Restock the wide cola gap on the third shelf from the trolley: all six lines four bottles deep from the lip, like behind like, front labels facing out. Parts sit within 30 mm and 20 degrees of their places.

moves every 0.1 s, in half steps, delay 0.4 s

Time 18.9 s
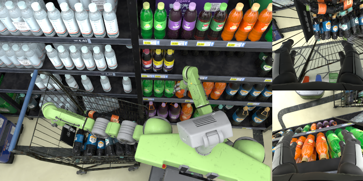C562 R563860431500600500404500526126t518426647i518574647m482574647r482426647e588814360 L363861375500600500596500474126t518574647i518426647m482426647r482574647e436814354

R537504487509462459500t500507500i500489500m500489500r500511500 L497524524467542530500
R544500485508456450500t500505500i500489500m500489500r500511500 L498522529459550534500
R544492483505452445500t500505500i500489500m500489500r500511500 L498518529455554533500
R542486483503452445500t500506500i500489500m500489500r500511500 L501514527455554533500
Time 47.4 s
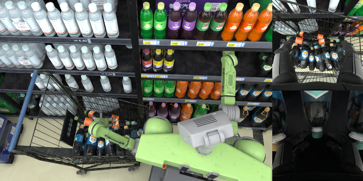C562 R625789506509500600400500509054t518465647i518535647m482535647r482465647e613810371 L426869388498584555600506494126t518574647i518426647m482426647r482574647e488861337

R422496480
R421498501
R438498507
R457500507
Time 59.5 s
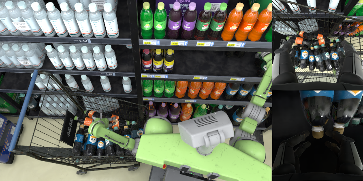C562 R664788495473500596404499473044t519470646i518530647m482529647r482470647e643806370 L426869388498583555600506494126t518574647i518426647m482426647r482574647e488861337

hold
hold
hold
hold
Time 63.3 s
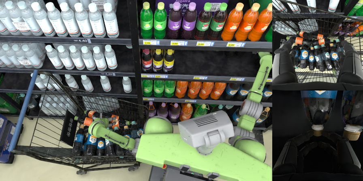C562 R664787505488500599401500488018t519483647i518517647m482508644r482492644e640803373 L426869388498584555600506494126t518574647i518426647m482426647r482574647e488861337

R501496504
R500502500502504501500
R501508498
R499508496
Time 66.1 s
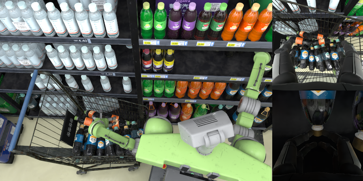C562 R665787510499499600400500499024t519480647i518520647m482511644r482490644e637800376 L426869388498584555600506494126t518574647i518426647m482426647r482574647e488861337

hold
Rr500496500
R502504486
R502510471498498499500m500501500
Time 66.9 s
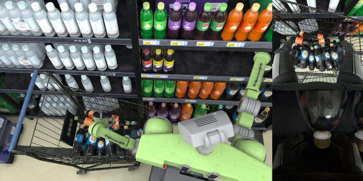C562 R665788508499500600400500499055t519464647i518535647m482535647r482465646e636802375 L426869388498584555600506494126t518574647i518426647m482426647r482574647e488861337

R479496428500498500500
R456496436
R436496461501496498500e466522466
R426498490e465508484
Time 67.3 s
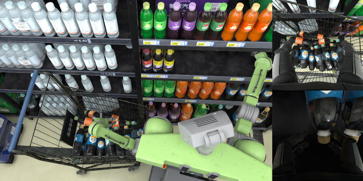C562 R665789499498500600400500498055t519464647i518535647m482535647r482465646e635808368 L426869388498584555600506494126t518574647i518426647m482426647r482574647e488861337

R434498506500496500500e471502498
R452502509e481502503
R472498505e489500503
R488498499e496500501
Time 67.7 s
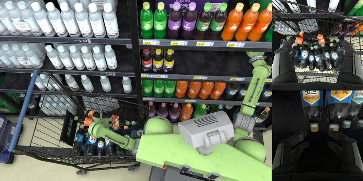C562 R657789487497501600400500497055t519464647i518535647m482535647r482465646e630816358 L426869388498583555600506494126t518574647i518426647m482426647r482574647e488861337

Re500500500
R501500496
hold
hold
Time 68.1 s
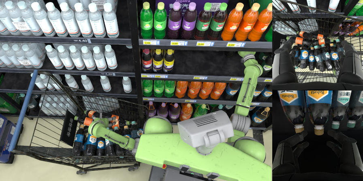C562 R646789489496501600400500496055t519464647i518535647m482535647r482465646e625816358 L426869388498584555600506494126t518574647i518426647m482426647r482574647e488861337

R501498498
hold
hold
R498494516t500501500i500499500m500499500r500501500
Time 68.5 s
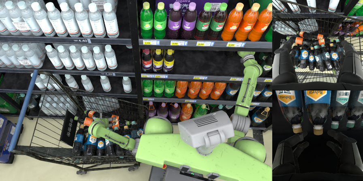C562 R646789489496501600400500496055t519464647i518535647m482535647r482465646e625816358 L426869388498583555600506494126t518574647i518426647m482426647r482574647e488861337

R497490534502498501500t500507500i500493500m500493500r500506500
R497492534t500512500i500488500m500488500r500512500
R499498525t500512500i500488500m500488500r500512500
R501498511t500512500i500487500m500488500r500512500
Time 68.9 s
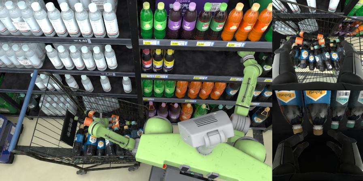C562 R646789489496501600400500496055t519464647i518535647m482535647r482465646e625816358 L426869388498584555600506494126t518574647i518426647m482426647r482574647e488861337

Rt500511500i500488500m500488500r500512500
Rt500503499i500495498m500496499r500504499
Rt500515493i500476489m500481491r500519491
Rt500528485i500460476m500467479r500533480
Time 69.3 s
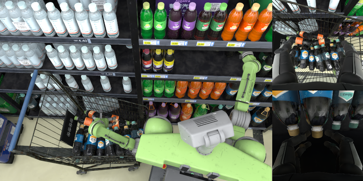C562 R645788496495500600400500495034t519475647i518526647m482525647r482474646e626813363 L426869388498584555600506494126t518574647i518426647m482426647r482574647e488861337

Rt500533480i500455470m500464474r500536475
Rt500532481m500473481r500526482
Rt500535480i500452469m500471481r500529481
hold
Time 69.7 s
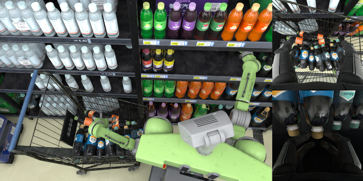C562 R645788496495500600400500495024t519480647i518520646m482507642r482492642e626812364 L426869388498583555600506494126t518574647i518426647m482426647r482574647e488861337

Rt499535481
hold
hold
R501492496500502500500
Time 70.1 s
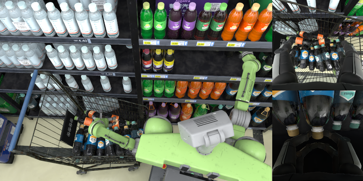C562 R645788497495500600400500495023t519481645i518520646m482504640r482495640e626812364 L426869388498584555600506494126t518574647i518426647m482426647r482574647e488861337

R502488494
R501488498502504501500
R501488502502504501500
R500490506500506500500
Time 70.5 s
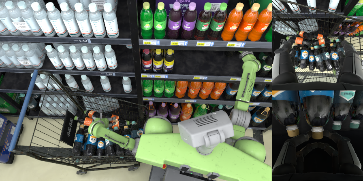C562 R645788497495500600400500495023t518481645i518520646m482504641r482495640e626812364 L426869388498584555600506494126t518574647i518426647m482426647r482574647e488861337

R499492510500506500500
R500492516502510501500
R500492521502512501500
R499496525500514500500
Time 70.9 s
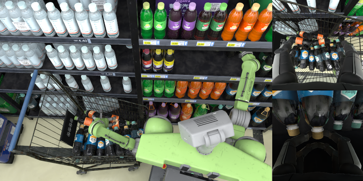C562 R645787497497500600400500497023t518481645i518520646m482504641r482495640e625811364 L426869388498584555600506494126t518574647i518426647m482426647r482574647e488861337

R499496527500514500500
R501496527500514500500
R500494523500514500500
R500494516500512500500
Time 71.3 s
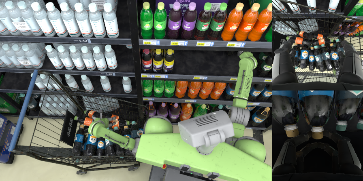C562 R645787501504500600400500504023t518481646i518520646m482504641r482495640e624808367 L426869388498584555600506494126t518574647i518426647m482426647r482574647e488861337

R501496513500510500500
R500494508502506501500e495496517
R501494504502504501500e498506514
R502502501e499512510
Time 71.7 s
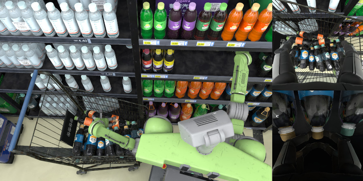C562 R645787508515501599401500515023t518481646i518520646m482504641r482495640e621801372 L426869388498584555600506494126t518574647i518426647m482426647r482574647e488861337

R503506497e500510506
Re501508502
R502500494
hold
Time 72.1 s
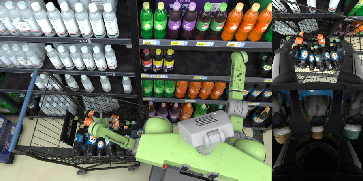C562 R645787511518500598402499518023t518481646i518520646m482504641r482495640e620801374 L426869388498584555600506494126t518574647i518426647m482426647r482574647e488861337

hold
R501502498t501528486i499459477m500475484r500524485
Rt500511496i500483494m500490495r500510495
Rt500499500i500500501m500500501r500500501
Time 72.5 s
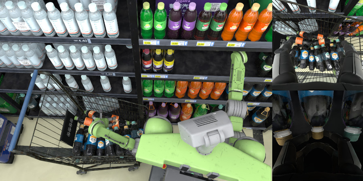C562 R645788511519500598402500519023t518481646i518520646m482504641r482495640e620803374 L426869388498583555600506494126t518574647i518426647m482426647r482574647e488861337

Ri500501500m500501500r500499500
R503502497t500499500i500502500m500501500r500499500
Rt500499499i500502499m500501499r500499499
Rt500496500i500504500m500506501r500494501
Rt500489500i500510500m500519503r500482503
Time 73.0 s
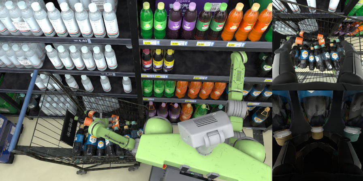C562 R645788511519500598402500519027t518478646i518521647m482506642r482493642e620802375 L426869388498583555600506494126t518574647i518426647m482426647r482574647e488861337

Rt500481500i500515500m500526504r500475504
Rt500487500i500511500m500522503r500478503
Rt500496500m500514502r500486502
hold
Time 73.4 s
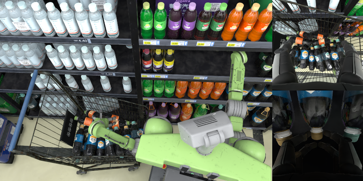C562 R646788511519500598402500519038t518473646i518526646m482514643r482486643e620803375 L426869388498584555600506494126t518574647i518426647m482426647r482574647e488861337

R502498494
R498498479
R494500463501500498500m500501500r500499500
R487500449
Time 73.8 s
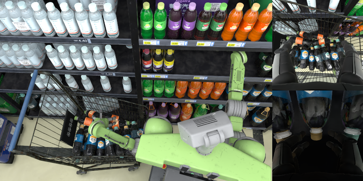C562 R645788511519500598402500519060t518461646i518537646m482536646r482464646e620803375 L426869388498584555600506494126t518574647i518426647m482426647r482574647e488861337

R481498441
R469500425500500500500
R456500411
R446500398
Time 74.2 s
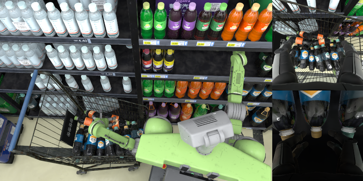C562 R644789505519500598402500519059t518462646i518537646m482537647r482463646e619807369 L426869388498584555600506494126t518574647i518426647m482426647r482574647e488861337

R442500388
R441500386e471550411
R443500386e475562418 Le498500501
R438504389e476562423 Le500498500
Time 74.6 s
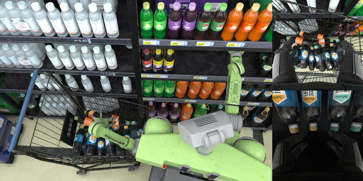C562 R635789487519500598402501519059t518462646i518537646m482537647r482463646e614817354 L426869388498584555600506494126t518574647i518426647m482426647r482574647e488861337

R433510396498498501500e477554425 Le502496501
R420526415489496501500e479534434
R406542436483492501500e479518448
R398552451481490503500e481520464 Le500498500
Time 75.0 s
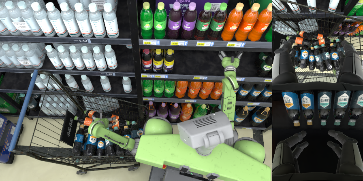C562 R624789467519500598402500519059t518462646i518537646m482537647r482463646e609826340 L426869388498584555600506494126t518574647i518426647m482426647r482574647e487862337

R398556455481490503500e482520474
R406552459481490503500e485512479
R417546464481492503500
R437534472485494502500
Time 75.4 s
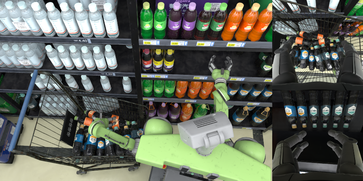C562 R603798449514510598401501514059t518462646i518537646m482537647r482463646e604835325 L426869388498584555600506494126t518574647i518426647m482426647r482574647e488861337

R458524480491496502500
R477514487496496501500
R491506493
hold
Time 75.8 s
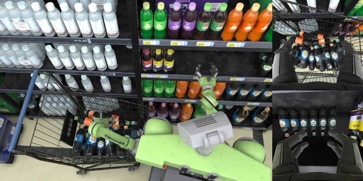C562 R586807442509523597400501509059t518462646i518537646m482537647r482463646e601837321 L426869388498584555600506494126t518574647i518426647m482426647r482574647e488861337

hold
hold
hold
R515492504502500501500t500501500i500498500m500498500r500502500
R534482512506500500500t500507500i500490499m500490499r500510499
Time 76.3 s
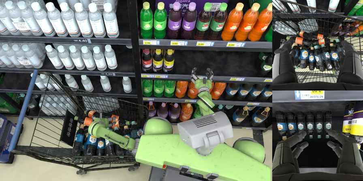C562 R583809441507525597400501507059t518462646i518537646m482537647r482463646e601837320 L426869388498583555600506494126t518574647i518426647m482426647r482574647e488861337

R557472520510498501500t500502500i500499500m500499500r500501500
R572466526512498501500t500507500i500492499m500492499r500508499
R586458532515498500500t500499501i500504501m500504501r500496501
R597454538517498499500
R601450541519498499500
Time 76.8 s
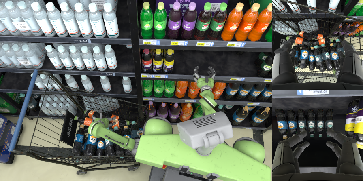C562 R589806443507521598400500507050t518466646i518532646m482532646r482468646e602837321 L426869388498583555600506494126t518574647i518426647m482426647r482574647e488861337

R601450541519498499500i500502500m500502500r500498500
R602456545516498500500
R600464551513500499500
R597478560508500500500
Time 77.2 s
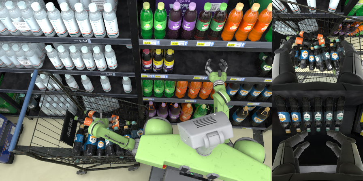C562 R605798451505511599400500505053t518466647i518534647m482534647r482466647e605836325 L426869388498583555600506494126t518574647i518426647m482426647r482574647e488861337

R593490570
R591498575
R589498577
R589498577
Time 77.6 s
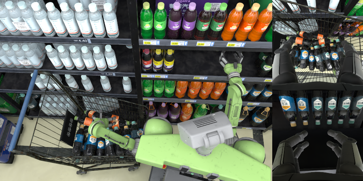C562 R626789461504501600400500504054t518465647i518536647m482535647r482465647e611833335 L426869388498583555600506494126t518574647i518426647m482426647r482574647e488861337

R587498574
R579498568
R567500556
R549500541
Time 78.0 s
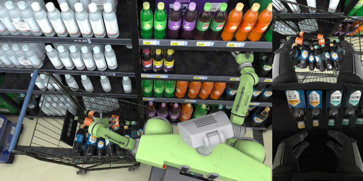C562 R645789478503500600400500503054t518465647i518536647m482535647r482465647e620827349 L426869388498583555600506494126t518574647i518426647m482426647r482574647e488861337

R530500527
R513500514
R505500504
hold
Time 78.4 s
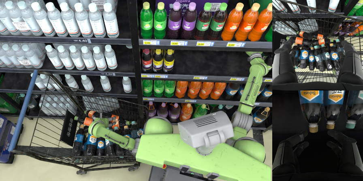C562 R661788492504500600400500504054t518465647i518536647m482535647r482465647e630818362 L426869388498584555600506494126t518574647i518426647m482426647r482574647e488861337

hold
hold
hold
hold
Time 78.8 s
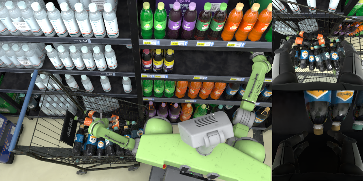C562 R664788495504500600400500504054t518465647i518536647m482535647r482465647e633815365 L426869388498583555600506494126t518574647i518426647m482426647r482574647e488861337

R499500498
hold
R501498498
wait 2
R499496510t500504500i500497500m500497500r500503500
R497494524t500509500i500491500m500491500r500509500
R498496529501500498500t500513500i500488500m500488500r500512500
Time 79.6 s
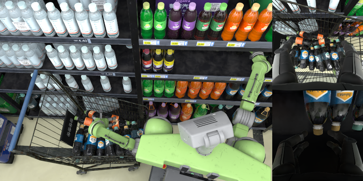C562 R664789495504500600400500504054t518465647i518536647m482535647r482465647e633815365 L426869388498583555600506494126t518574647i518426647m482426647r482574647e488861337

R500498523t500514500i500488500m500487500r500513500
R501498511t500513500i500487500m500487500r500513500
Rt500504500i500489500m500492500r500511500
Rt501509495i500486494m500488495r500512495
